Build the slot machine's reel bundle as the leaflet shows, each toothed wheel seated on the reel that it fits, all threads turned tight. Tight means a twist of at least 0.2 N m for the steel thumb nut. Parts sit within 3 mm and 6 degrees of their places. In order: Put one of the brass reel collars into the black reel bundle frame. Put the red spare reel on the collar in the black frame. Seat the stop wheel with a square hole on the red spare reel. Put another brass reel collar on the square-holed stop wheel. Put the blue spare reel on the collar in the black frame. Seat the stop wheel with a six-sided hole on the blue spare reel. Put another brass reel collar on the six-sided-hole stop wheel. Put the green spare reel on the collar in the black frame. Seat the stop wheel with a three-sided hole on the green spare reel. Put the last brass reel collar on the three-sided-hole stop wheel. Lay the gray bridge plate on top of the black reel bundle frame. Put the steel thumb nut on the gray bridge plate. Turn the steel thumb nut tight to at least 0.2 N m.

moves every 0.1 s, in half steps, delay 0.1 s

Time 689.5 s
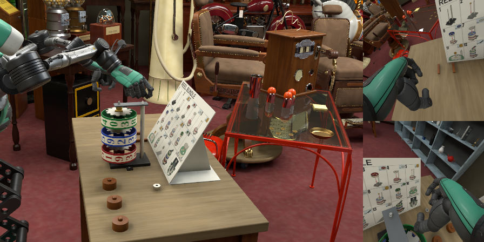C520 R472610606526594522588486455029t516517607i516578608m506544574r490540566l479539560e402573527 L426628675511598487426500433018t517477607i517430608m506457574r490459566l479461559e345589728

R517510472491462499500
R517516472491460499500
R517520472492460501500
R517524472492462501500
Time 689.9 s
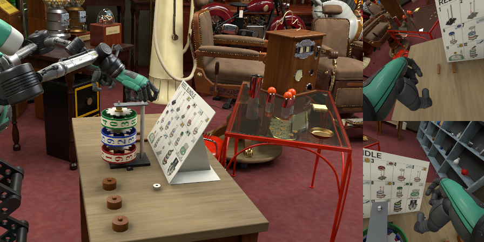C520 R475613600519596522597485482029t516517607i516578608m506544574r490540566l479539560e400580518 L426628675511599487426500433018t517477607i517430608m506457574r490459566l479461559e345589728

R517530472491462499500e487526468
R517538472491462499500
R517542472491460499500
R517548472492460501500
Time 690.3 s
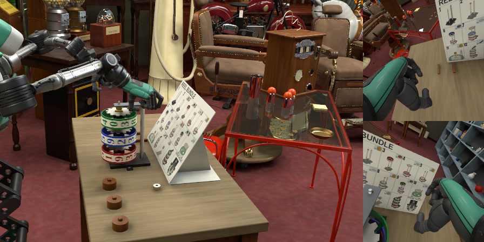C520 R479620595513597520598485510029t516517607i516578608m506544574r490540566l479539560e398586512 L426628675511598487426500433018t517477607i517430608m506457574r490459566l479461559e345589728

R519552471492462501500
R517558472492462501500
R517562472491460499500
R515566473491460499500
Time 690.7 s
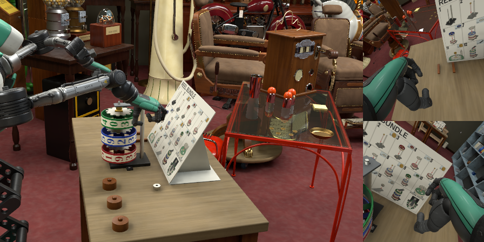C520 R482631589507598517592487537029t516517607i516578608m506544574r490540566l479539560e398592509 L426628675511599487426500433018t517477607i517430608m506457574r490459566l479461559e345589728

R515568473489460500500
R515570473489460500500
R517570474492460501500e514522507
R517570474492462501500e516522513
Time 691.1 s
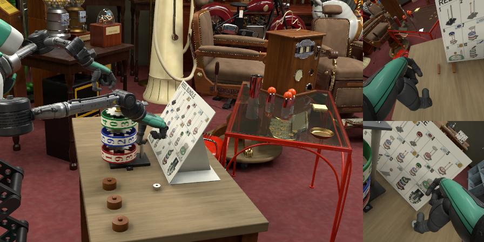C520 R485645583503599511578490562029t516517607i516578608m506544574r490540566l479539560e400598510 L426628675511599487426500433018t517477607i517430608m506457574r490459566l479461559e345589728

R516570474491462499500e519526516
R515568473491460499500e521526520
R515568473491460499500
R514562475491464499500
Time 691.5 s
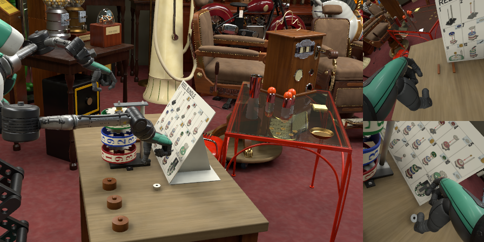C520 R489659577501600505558495581029t516517607i516578608m506544574r490540566l479539560e404603514 L426628675511599487426500433018t517477607i517430608m506457574r490459566l479461559e345589728

R511556478494468500500
R509542484494476500500
R506530489496482500500
R504516494497490499500
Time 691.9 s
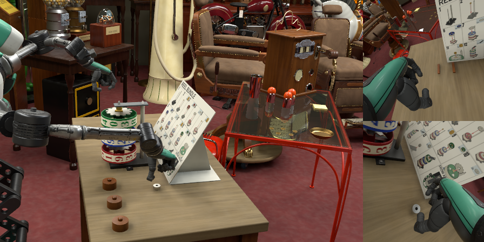C520 R491670573500600501541500591029t516517607i516578608m506544574r490540566l479539560e408608519 L426628675511599487426500433018t517477607i517430608m506457574r490459566l479461559e345589728

hold
hold
hold
R502512499t500503500i500498500
R502524499t500504499i500497499m500500499l500500499
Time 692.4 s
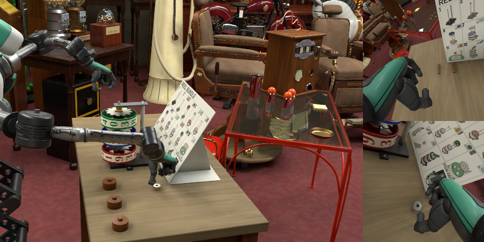C520 R492671573500600500538500593029t516517607i516578608m506544574r490540566l479539560e409609520 L426628675511599487426500433018t517477607i517430608m506457574r490459566l479461559e345589728

R503536501t500503500i500498500m500499500
R503536501t500501500i500499500
R500530500t500503499i500496499m500500499r500500499l500500499
R499520498t500499500i500499500m500501500r500499500l500500501
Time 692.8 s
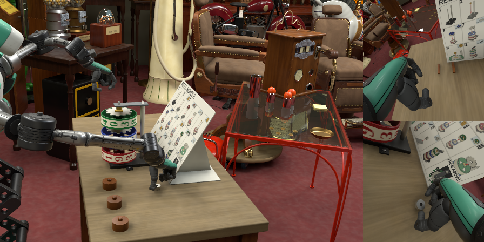C520 R492678573500600500538500593024t516520607i516575608m506543574r490540566l479539559e409612521 L426628675511599487426500433018t517477607i517430608m506457574r490459566l479461559e345589728

R498510501t500502499i500496499m500500499r500500499l500500499
Rt500499501i500500501m500500501r500500501l500500501
Rt500501500i500498500r500501500l501500500
Rr500500501
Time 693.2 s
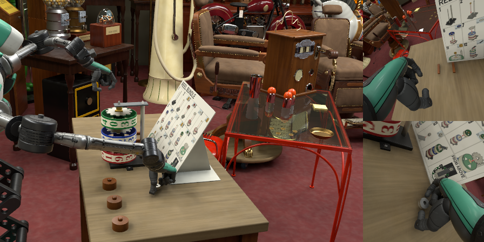C520 R492680573500600500538500593021t516521606i517572607m506544574r490540566l479539559e409612521 L426628675511599487426500433018t517477607i517430608m506457574r490459566l479461559e345589728

Rt501507500i501493500
Rt501512500i501488500
Ri501489500
Rt501507500i500498500
Rt500497498i500498498m500500499r500500499
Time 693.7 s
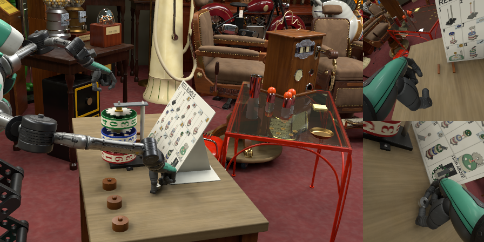C520 R492680573500600500538500592010t517529607i517564609m506544574r490540566l479539559e409612521 L426628675511599487426500433018t517477607i517430608m506457574r490459566l479461559e345589728

Rt500499497i501495496m500500497r500500497l500500498
Rt500502497i501492496
Rm500500497r500500497l500500497
Rt501507498i501493498m500500497r500500497
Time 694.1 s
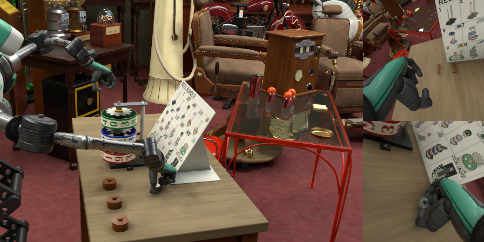C520 R492680573500600500538500592010t517528606i518563606m507544572r490540564l479539558e409612521 L426628675511599487426500433018t517477607i517430608m506457574r490459566l479461559e345589728

Ri501492498m500500497r500500497l501501498
Rt501506498m500500497r500500497l501501498
Rm500500497r500500497l500501498
R500496500
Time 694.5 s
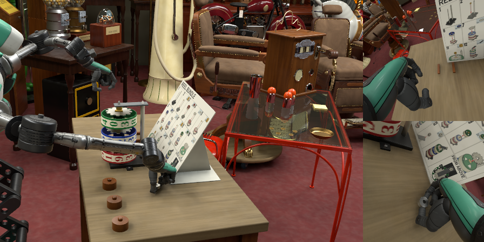C520 R492680573500600500538500592009t518529606i518563608m507544568r490540560l479540555e409612521 L426628675511599487426500433018t517477607i517430608m506457574r490459566l479461559e345589728

R500484500i502491496m500500497r500501497l500500498
R499466503e501480497
R496440512500496500500m500500497l500501498e499468498
R493420526500494500500
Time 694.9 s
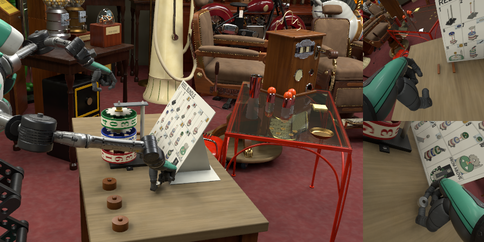C520 R492676573500600500538500593009t518529606i518563608m507544565r491541557l479540553e409609521 L426628675511599487426500433018t517477607i517430608m506457574r490459566l479461559e345589728

R490408545501490502500m500501498r499501499l500501499
R486408557499488503500
R486406562499488503500
R486406562501488502500r500502499e514462529
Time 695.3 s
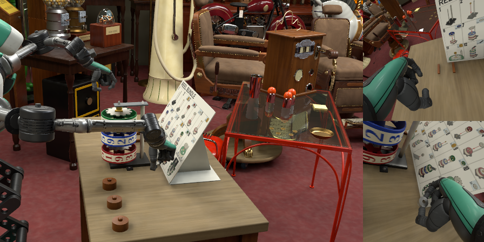C520 R490658582499600500531500595010t518529606i518563608m507545562r490542556l478542551e410603524 L426628675511599487426500433018t517477607i517430608m506457574r490459566l479461559e345589728

R485406560501488502500e510460530
R485406560501488502500e513460538
R486406562501488502500
R486406562501488502500
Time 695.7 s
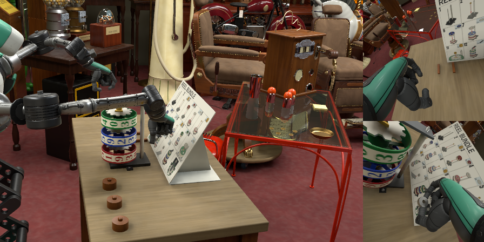C520 R487639595498600500523500597010t518529606i518563608m507545562r490543556l478542551e413595531 L426628675511599487426500433018t517477607i517430608m506457574r490459566l479461559e345589728

R485410564501486504500
R484412569501486504500
R484420573501486502500
R483430576501484502500e506468579
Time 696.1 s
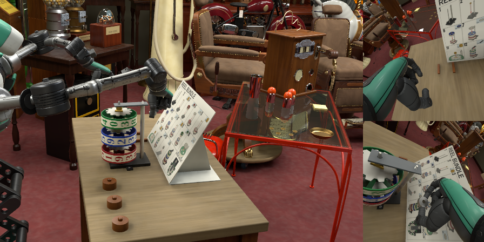C520 R484621608496600500514500599010t518529606i518563608m507545562r490543556l478542551e415589543 L426628675511599487426500433018t517477607i517430608m506457574r490459566l479461559e345589728

R482452574501484502500
R484476567501486502500
R487500548501492502500
R492510529500494500500
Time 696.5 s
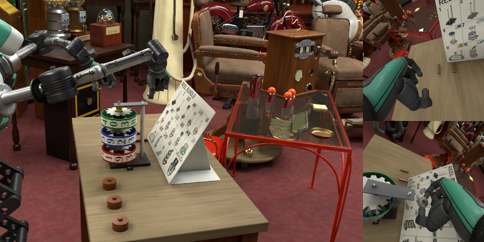C520 R480612623495600500504500600010t518529606i518563608m507545562r490543556l478542551e416586557 L426628675511599487426500433018t517477607i517430608m506457574r490459566l479461559e345589728

R498510512
hold
hold
R498498501
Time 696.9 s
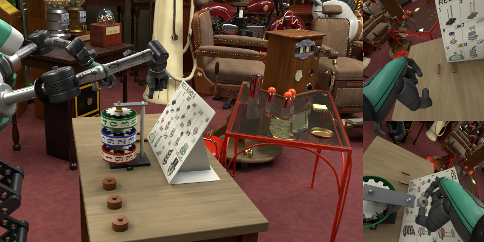C520 R480614625495600500502500600010t518529606i518563608m507545562r490543556l478542551e417587558 L426628675511599487426500433018t517477607i517430608m506457574r490459566l479461559e345589728

R496500500
R486502501503500501500
R475506501504500500500
R468510502
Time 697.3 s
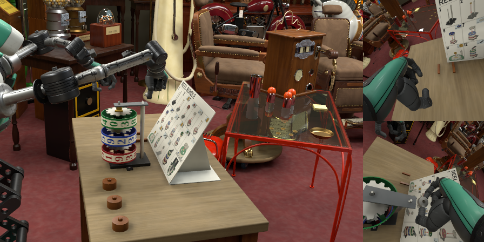C520 R477615625495600501502499600010t518529606i518563608m507545562r490543556l478542551e416587553 L426628675511599487426500433018t517477607i517430608m506457574r490459566l479461559e345589728

R470514501504500499500
R481516501
R494514500
R500512500e499498498
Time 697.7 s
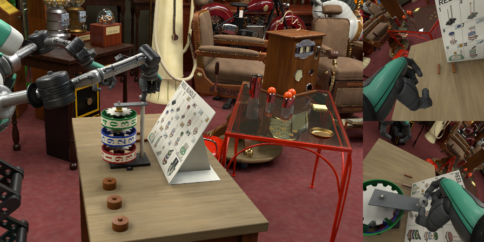C520 R473618626496600503502497600010t518529606i518563608m507545562r490543556l478542551e416588547 L426628675511599487426500433018t517477607i517430608m506457574r490459566l479461559e345589728

R500508500500502500500
R498504501500508500500
R497502499500514500500
R499500498500522500500
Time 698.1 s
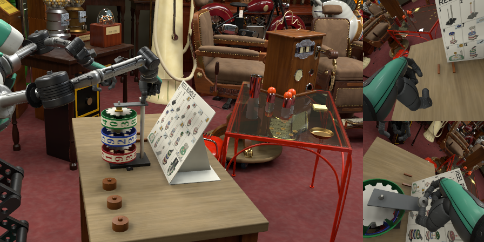C520 R473620626496600503507497600010t517529606i518563608m507545562r490543556l478542551e415587545 L426628675511599487426500433018t517477607i517430608m506457574r490459566l479461559e345589728

R499498498500528500500
R497498499500528500500
R497498499500522500500
R497498499500516500500
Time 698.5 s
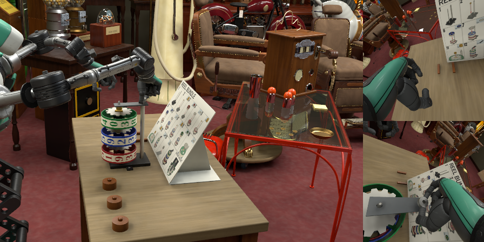C520 R473620625496600504524497597009t517529606i518563608m507545562r490543556l478542551e414586541 L426628675511599487426500433018t517477607i517430608m506457574r490459566l479461559e345589728

R497498499500512500500
hold
hold
hold
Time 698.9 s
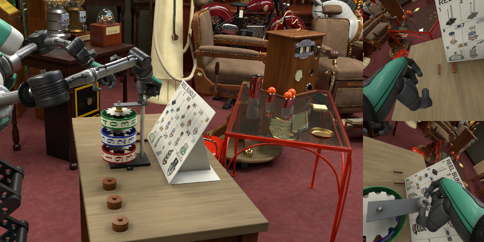C520 R473620625496600504530497595009t517529606i518563608m507545562r490543556l478542551e413585539 L426628675511599487426500433018t517477607i517430608m506457574r490459566l479461559e345589728

Rt500502499i500495498
Rt499500500i500499500
Rt500499500i500501500
Rt500498500i500501500
Rt500497500i500502499
Rt500497500i500502499
